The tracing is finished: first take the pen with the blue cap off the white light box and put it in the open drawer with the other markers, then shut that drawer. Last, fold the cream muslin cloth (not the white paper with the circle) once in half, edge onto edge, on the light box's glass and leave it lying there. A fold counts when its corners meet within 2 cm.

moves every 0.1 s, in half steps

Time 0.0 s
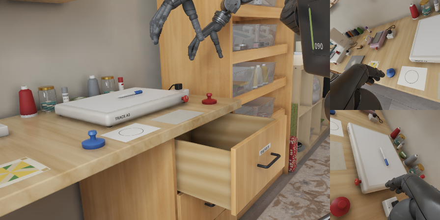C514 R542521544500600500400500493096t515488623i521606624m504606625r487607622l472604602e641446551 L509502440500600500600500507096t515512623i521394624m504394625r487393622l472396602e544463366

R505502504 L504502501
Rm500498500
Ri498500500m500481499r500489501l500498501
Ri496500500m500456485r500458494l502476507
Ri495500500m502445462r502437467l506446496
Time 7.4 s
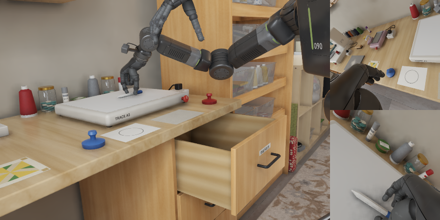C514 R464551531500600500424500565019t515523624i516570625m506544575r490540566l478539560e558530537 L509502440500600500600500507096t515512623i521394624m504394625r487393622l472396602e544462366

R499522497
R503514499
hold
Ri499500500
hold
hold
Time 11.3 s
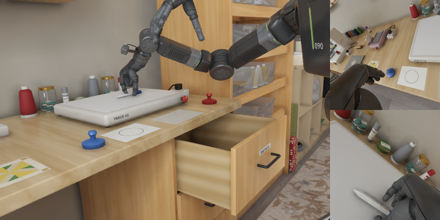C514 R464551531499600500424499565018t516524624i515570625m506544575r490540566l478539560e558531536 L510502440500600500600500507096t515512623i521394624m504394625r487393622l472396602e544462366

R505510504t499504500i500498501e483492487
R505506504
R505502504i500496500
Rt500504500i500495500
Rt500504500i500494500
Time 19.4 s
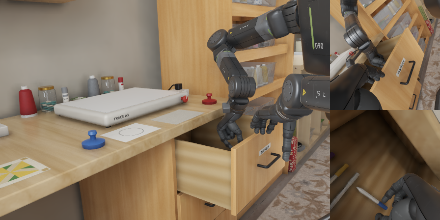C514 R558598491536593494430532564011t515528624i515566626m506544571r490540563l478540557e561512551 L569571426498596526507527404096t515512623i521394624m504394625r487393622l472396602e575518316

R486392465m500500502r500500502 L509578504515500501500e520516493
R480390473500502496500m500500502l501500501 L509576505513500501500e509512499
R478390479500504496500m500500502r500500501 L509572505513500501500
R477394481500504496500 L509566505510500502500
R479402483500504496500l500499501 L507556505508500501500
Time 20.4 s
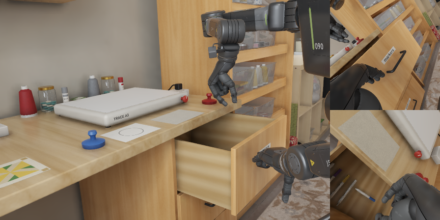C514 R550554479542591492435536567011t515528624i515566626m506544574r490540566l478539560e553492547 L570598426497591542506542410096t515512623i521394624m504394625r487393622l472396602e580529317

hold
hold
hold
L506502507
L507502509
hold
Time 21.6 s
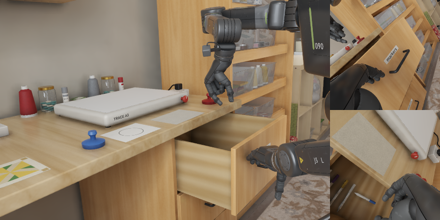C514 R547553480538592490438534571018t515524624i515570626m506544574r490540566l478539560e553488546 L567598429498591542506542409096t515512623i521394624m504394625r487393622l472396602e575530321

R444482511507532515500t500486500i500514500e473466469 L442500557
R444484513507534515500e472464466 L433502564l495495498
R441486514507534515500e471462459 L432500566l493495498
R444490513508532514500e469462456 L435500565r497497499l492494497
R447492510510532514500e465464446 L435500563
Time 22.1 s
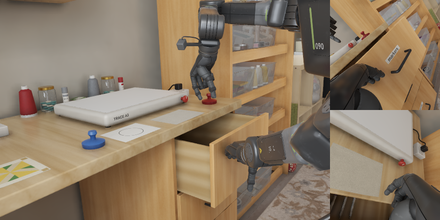C514 R531548482522597487460521589042t515508625i515586626m506544574r490540566l478539560e550480543 L551598443497590543506543410096t515512623i521394624m504394625r489395622l477399604e561528335

R454496508510532512500e464468443 L435500563r497497499l491494497
R459498508510532512500e464472442 L434500563r497497500l490494497
R457498507512532513500e464476442 L434498563l489494497
R457500507513534511500e463486439 L440498556l489494496
R457504507511532511500e465484435 L450498547r497497499l489493496
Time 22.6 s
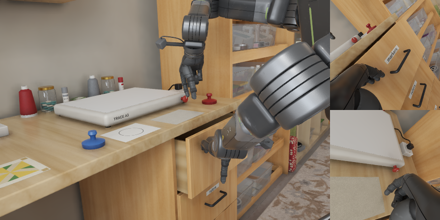C514 R519547483510599492483510598042t515507625i515586626m506544574r490540566l478539560e545474534 L537598456497590543505543410096t515512623i521394624m504394625r487394622l475399604e547520355

R459504506511530511500e467480434 L460498538l489492495
R461504507511528511500 L465498531l489492495
R470502506509524510500 L470498527r499497499l489492494
R481504506506516507500 L474498524l489491494
R492504505503508503500 L480498518
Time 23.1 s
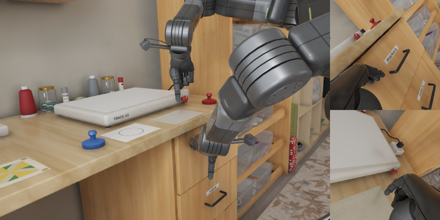C514 R509548484500600500507500600042t515507625i515586626m506544574r490540566l478539560e541471526 L528598463497591542505542410096t515512623i521394624m504394625r486393622l474398603e542515365

Lr500498499l488490493
hold
hold
L492496510l486489492
hold
Lr498498500l485488491
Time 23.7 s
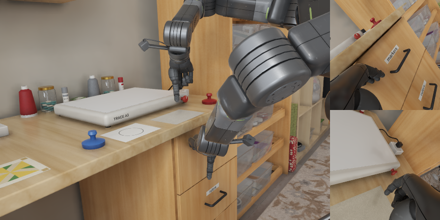C514 R508548484499600500509500600042t515507625i515586626m506544574r490540566l478539560e541472526 L528598463497590543505543410096t515512623i521394624m504394625r488393621l476398603e542515366

R502502505
Ll484487491
Lr497498499l484487490
Ll484486489
Ll483486489
R500506504 L491496512l483486489
R501520503 Lr498499500l483486488
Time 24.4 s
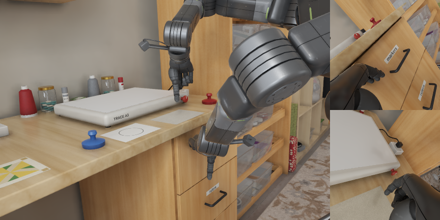C514 R508548485499600500509500600042t515507625i515586626m506544574r490540566l478539560e541472526 L528599463497590543505543410096t515512623i521394624m504394625r487392621l475397603e543515366

R501538503 Ll483485488
R499552502 Lr498500501
R499556502 Ll483485487
R499548502 Ll483486489
R501536503e482516468 Lr498500500
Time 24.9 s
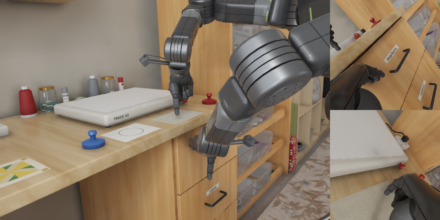C514 R508560484500600500509500600042t515507625i515586626m506544574r490540566l478539560e539478524 L528599463497590543505543410096t515512623i521394624m504394625r487392622l475396602e543516365

R500526504e485510471 Ll483486488
R500522504e487512474
Re488506474 Lr498500500
R503508503 Ll483484487
Rt500502500m500500499 Lr498501500
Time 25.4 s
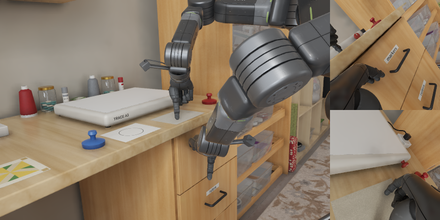C514 R508562484499600501509500600043t515507624i515586626m506544574r490540566l478539560e538479523 L528599463497590543505543410096t515512623i521394624m504394625r487392622l475396602e543515366

Rr500500499l500500499
Ll483484486
R502506505498496499500m500500499 L492494510r499501500l483484486
R502506505498488499500 L496494505
R502506505500478500500r500501499l501501499 L501492498r500501500l484486487
R503506503500470500500 L505492491r501500500l485487488
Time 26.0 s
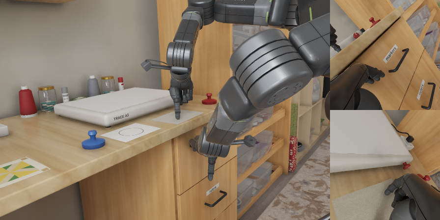C514 R508562484499600500503500600042t515509624i515587626m506544573r490540565l478539559e538479524 L529599462497591542505542409096t515512623i521394624m504394625r487393621l473393601e543516365

R503506503500464500500 L511492483l486489489
R503506503500460500500 L517496477l488492491
R503506503500460500500 L522498470l491496495
R505506504500460500500 L531502465l501503502
R505506504500460500500 L533500463l508509507
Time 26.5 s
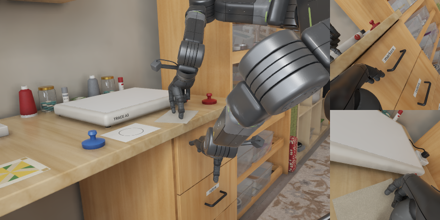C514 R508562485499600500473500596041t516509624i515587626m506544573r490541564l479540558e540477527 L532598457497591542506542409096t515512623i521394624m504394625r487393621l460385594e545516355

R505506504500458500500e502508507 L533500463l509509507
R505506504501458498500 L529498462l508505504
R504506506501460498500 L529498462
R504506506500460500500e505508510 L529494464
R503506503500460500500e507520520 L529496464
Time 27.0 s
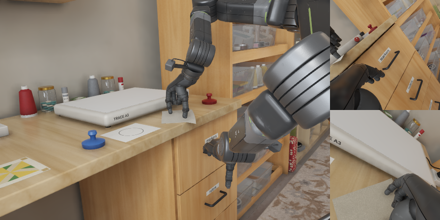C514 R508562485499600500439500579041t516509624i515587626m506544573r490541564l479540558e544478534 L539597445497591542506542409096t515512623i521394624m504394625r488393621l472395602e551518343

R504506506500460500500 L525496467
R504506506500458500500 L521498472
R504506506500458500500 L519498477
R503506503500460500500 L518498481
R503506503500460500500e513518518 L514498486
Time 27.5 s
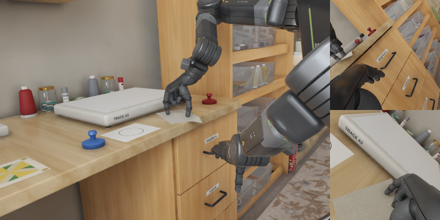C514 R508562485499600500416500554041t516509624i515587626m506544573r490541564l479540558e550480543 L543595437497591542506542409096t515512623i521394624m504394625r488393621l472395602e554516335

R504506506500460500500 L512500492
R504506506500460500500 L510500495
R504506506500458500500
R503506503500460500500e513512516
R504506506500462500500
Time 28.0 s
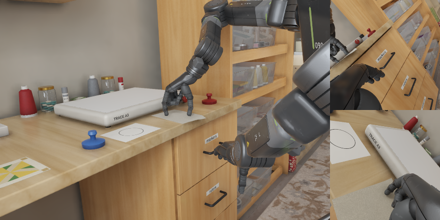C514 R508562485500600500402500522041t516509624i515587626m506544573r490541564l479540558e558483551 L545595435497591542506542409096t515512623i521394624m504394625r488393621l472395602e555515334

R504506506500468500500 L502502505
R504506506500474500500
R503506503500484500500
hold
hold
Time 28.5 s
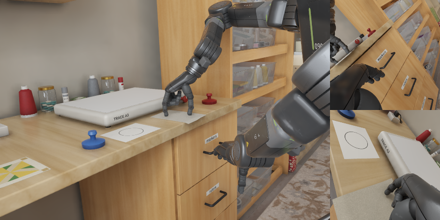C514 R508562485500600500400500504041t516509624i515587626m506544573r490541564l479540558e563484555 L545595435497591542506542409096t515512623i521394624m504394625r488393621l472395602e555515334

hold
R506490502
R508476501501504503500t499498500i500501500r500500501l500499501
R511472498503512508500t500497500m500500501
R517482494504522512500t500496500r500500502l500500501
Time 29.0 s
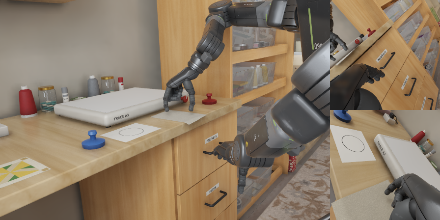C514 R510558484497600502400496509043t515507624i515588626m506544573r490541565l479539559e563483555 L544595435497591542506542409096t515512623i521394624m504394625r488393621l472395602e555515334

R521492489504530517500l500500501
R522496487506532517500m500500501
R523496485508534518500
R525496486507534520500
R525496486507534520500
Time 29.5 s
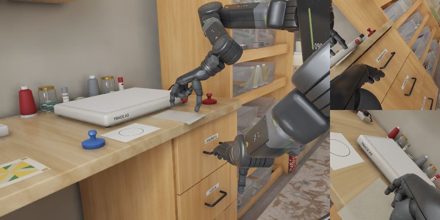C514 R515556481482598510409480536046t515505624i515588626m506544574r490541566l479539560e551485545 L544595435498591542506542409096t515512623i521394624m504394625r488393621l472395602e555515334

R525496486508534518500
R522498487508534518500e435518405
R522502487507532520500e440508398
R522520487508524518500e443486384
R519536490509516516500e449476376
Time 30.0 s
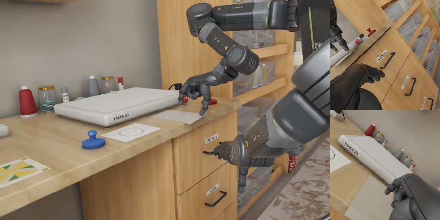C514 R520557477471593522425463555046t515505624i515588626m506544574r490541566l479539560e538488524 L545595435498591542506542409096t515512623i521394624m504394625r488393621l472395602e555515334

R508548497510508514500e462490396
R498550506508504512500e478512429
R487536517
R481520521
R485506516
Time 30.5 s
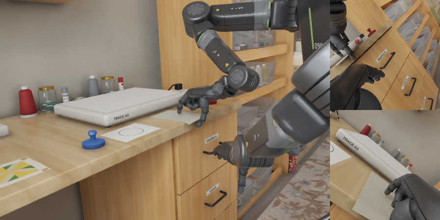C514 R517565479465590527430456556046t515505624i515588626m506544574r490541566l479539560e533489512 L544595435498591542506542409096t515512623i521394624m504394625r488393621l472395602e555515334

hold
hold
hold
R501502503
hold
hold
R502502501
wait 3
R504498500t500504500i500497500
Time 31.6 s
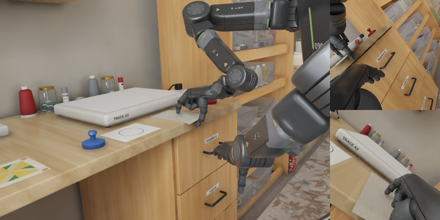C514 R516565479465590527429456556046t515505624i515588626m506544574r490541566l479539560e533488513 L544595435498591542506542409096t515512623i521394624m504394625r488393621l472395602e555515334

R507496498
R507494498t500504500
R506494500t500504500i500497500
R506494500i500497500
R507496498t500504500i500497500
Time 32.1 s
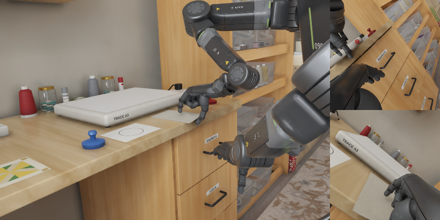C514 R518563478465590527429456556038t515511625i515583626m506544574r490541566l479539560e533488513 L544595435498591542506542409096t515512623i521394624m504394625r488393621l472395602e555515334

R507496498t500503500i500497500
R507496498t500503500i500496500
R506494500t500503500i500495500
R506494500t500504500i500495500e495490479
R506496500t500504500i500494500e495486474
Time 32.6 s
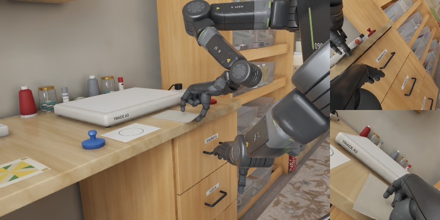C514 R519562477465590527429456556030t515515624i515577626m506544574r490541566l479539560e533487512 L545595435498591542506542409096t515512623i521394624m504394625r488393621l472395602e555515334

R506500500t500504500i500494500
R504500500t500504500i500493500
R506502500t500504500i500493500
R504502500t500504500i500493500
R504502500t500505500i500493500e495490474
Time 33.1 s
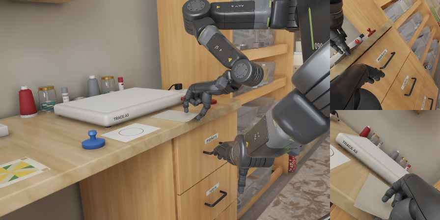C514 R520561477465590527429456556019t515521625i515567626m506544574r490541566l479539560e533486511 L544595435498591542506542409096t515512623i521394624m504394625r488393621l472395602e555515334

R504500500t500505500i500493500e495490479
R504500500t500505500i501493500e496492477
R506502502t500505500i501493500e497498484
R504502501t500505500i501493500e496496483
R504500501t500505500i501493500
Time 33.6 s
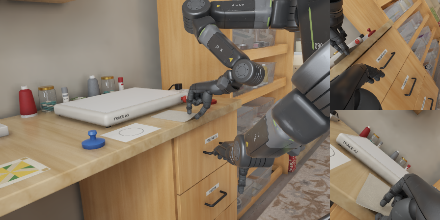C514 R520561476465590527429456556006t515529625i516557626m506544574r490541566l479539560e532485509 L544595435497591542506542409096t515512623i521394624m504394625r488393621l472395602e555515334

Rt500505500i501493499
R504500501t500506500i501492498
Rt500506500
R504500501t500506500
Rt500507499
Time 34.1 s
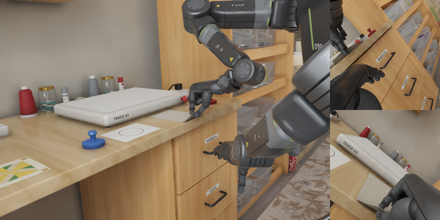C514 R521561476465590527429456556000t515535625i517550625m506544574r490541566l479539560e532485509 L544595435497591542506542409096t515512623i521394624m504394625r488393621l472395602e555516334

R501498503t500508499
R500496504t500505498i500498499
R498484506496500494500t500509497i501493497m500500499r500500499l500500499
R495472509490500488500t501513495i502488495m500500497r500500497l501500497e513452526
R491456514484500481500t501514495i502486495
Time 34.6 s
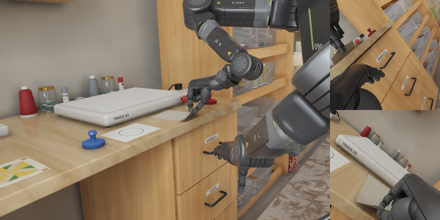C514 R520557476469592524428461557000t515537625i517551625m506544573r490541565l479539559e534480513 L544595435498591542506542409096t515512623i521394624m504394625r488393621l472395602e555515334

R487448517481500478500m500500497r500500497l501501497
R488454515484500479500m500500497r500500497l501500497
R492466510489500485500m500500497l500500498
R496484505m500500497r500500497l500500498
R499494504497500497500m500500497l500500498
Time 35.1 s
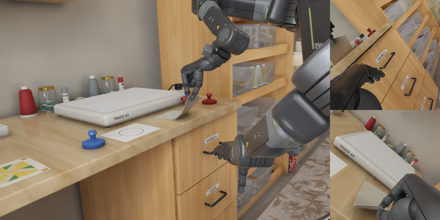C514 R518547478483598513423479560000t515537625i517550625m506544568r490540561l479539555e542470528 L545595435498591542506542409096t515512623i521394624m504394625r488393621l472395602e555515334

Rm500500497r500501497l500501498
Rm500500497l500501498
Rm500500497r500501498
Rr500501498l500501499
Rm500501498l500501499
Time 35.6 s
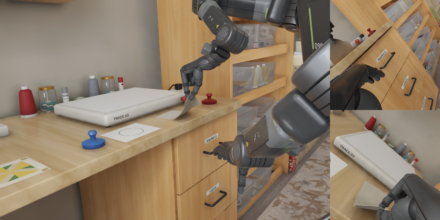C514 R518547478484598513423479561000t515537625i517550625m506544564r490541558l479541552e543470529 L544595435498591542506542409096t515512623i521394624m504394625r488393621l472395602e555515334

Rr499501499
Rr499501499
R497488507498500499500
R487468517497500497500e514472509
R475440527494500493500e535458532 Le493486502
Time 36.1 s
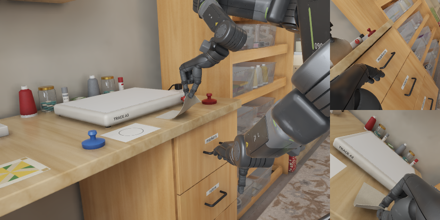C514 R517544479485598512423481561000t515537625i517550625m506545563r490543556l478541551e545468531 L544595435498591542506542409096t515512623i521394624m504394625r488393621l472395602e555515334

R464416538491500490500e549458546
R454414549488500487500e554470550
R439416560488500487500e551474545
R428440571492500488500
R419464578495500492500
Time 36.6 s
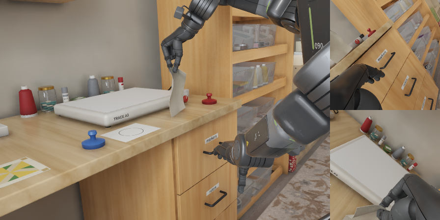C514 R504525491495600503422494562000t515537625i517550625m506545563r490543556l478541551e561462547 L545595435497591542506542409096t515512623i521394624m504394625r488393621l472395602e556516334

R414486581496500494500
R414500581496500494500
R418510576497498497500
R422514571e469504475
R428522565
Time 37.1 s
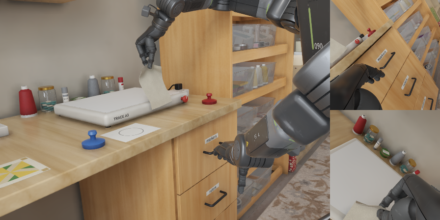C514 R482524510500600499421500562000t515537625i517550625m506545563r490543556l478541551e563467551 L544595435497591542506542409096t515512623i521394624m504394625r488393621l472395602e556516334

R431526559
R437534553
R444534547
R450536543
R453536540
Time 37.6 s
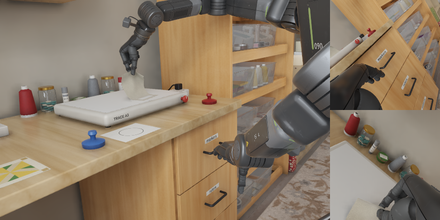C514 R466530523500600500421500561000t515537625i517550625m506545563r490543556l478541551e558471549 L544595435497591542506542409096t515512623i521394624m504394625r488393621l472395602e556516334

R465538530
R484538513
R510532497e475502476
R531524480
R543518471501502503500
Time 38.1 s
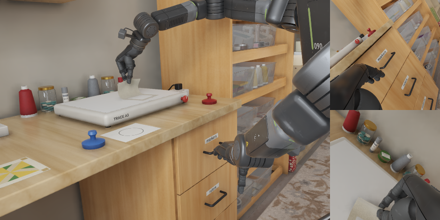C514 R463538524499600500421500561000t515537625i517550625m506545563r490543556l478541551e556474547 L544595435498591542506542409096t515512623i521394624m504394625r488393621l472395602e556516333

R546520470503502503500
R542522473504500506500
R537520476504500506500
R527514485503500503500
R515508493
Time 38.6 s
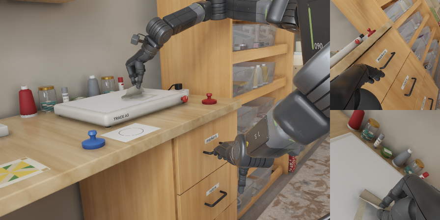C514 R472542517495600503422494562000t515537625i517550625m506545563r490543556l478541551e558475550 L545595435498591542506542409096t515512623i521394624m504394625r488393621l472395602e556516334

hold
hold
hold
R511500504506494500500
R524500505513490499500
R537500505518484498500e493506495
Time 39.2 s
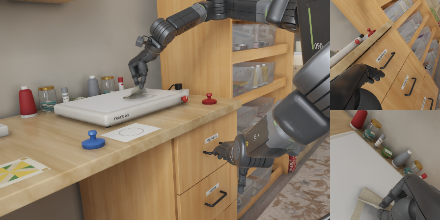C514 R475542517496600509419491558000t515537625i517550625m506545563r490543556l478541551e559475550 L544595435498591542506542409096t515512623i521394624m504394625r488393621l472395602e556516334

R540500507520482497500e496506499
R536502507518484498500
R526500505515488499500
hold
R507500503
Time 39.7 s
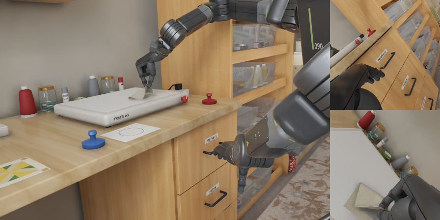C514 R481542518495598520413486547000t515537625i517550625m506545563r490543556l478541551e563476554 L545595435498591542506542409096t515512623i521394624m504394625r488393621l472395602e556516333

hold
hold
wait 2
R510504512496500500500
R519506518494500500500
R521510519494500500500
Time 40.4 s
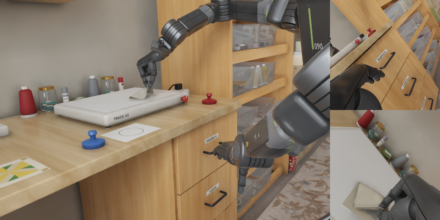C514 R482542519495598519413487548000t515537625i517550625m506545563r490543556l478541551e565477556 L544595435498591542506542409096t515512623i521394624m504394625r488393621l472395602e556516334

R513512511
R506512507
hold
hold
hold
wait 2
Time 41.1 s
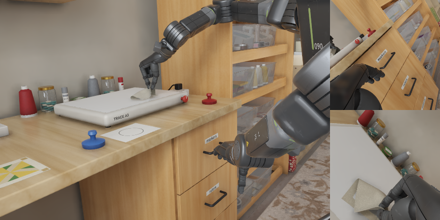C514 R484544521495598517413488548000t515537625i517550625m506545563r490543556l478541551e567478557 L545595435497591542506542409096t515512623i521394624m504394625r488393621l472395602e556516333

R500504500497500507500
R498504499494500517500
R497506497488500525500
R496506494486502531500
R495508492485502533500
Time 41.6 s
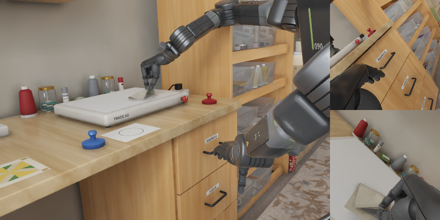C514 R482545519477597509417476550000t515536625i517550625m506545563r490543556l478541551e570481559 L545595435497591542506542409096t515512623i521394624m504394625r488393621l472395602e556516334

R493508491486500531500
R495506496489500524500e486506492
R497504497493500519500t501515495
hold
R502504501499500504500
